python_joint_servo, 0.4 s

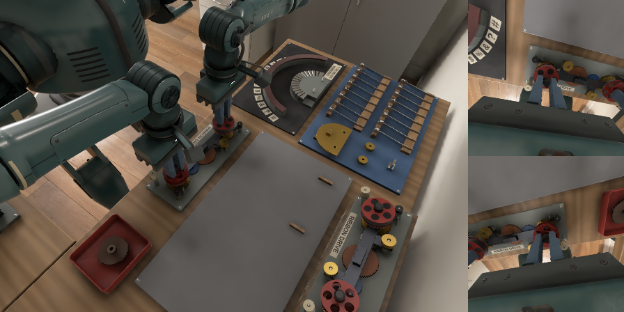R joints 110 33 -104 125 -77 79 -92, 334 -88 61, 0 0 -100, 0 -100 0, 14. L joints 90 32 -82 124 95 -97 92, 332 79 67, 0 0 -100, 0 -100 0, 14. Torso joints 268. Base. Camera 604 -290 550, -31 49 -81, 82 57 2
right.servo_j([1.922, 0.579, -1.810, 2.173, -1.345, 1.372, -1.606])
right.gripper.move(0.014)
left.servo_j([1.579, 0.561, -1.435, 2.158, 1.660, -1.687, 1.600])
left.gripper.move(0.014)
torso.move(0.268)
base.move(0.000, 0.000, 0.000)

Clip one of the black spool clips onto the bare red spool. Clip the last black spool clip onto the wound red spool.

right.servo_j([1.922, 0.578, -1.810, 2.173, -1.345, 1.373, -1.605])
right.gripper.move(0.000)
left.servo_j([1.586, 0.561, -1.428, 2.154, 1.670, -1.693, 1.597])
left.gripper.move(0.000)
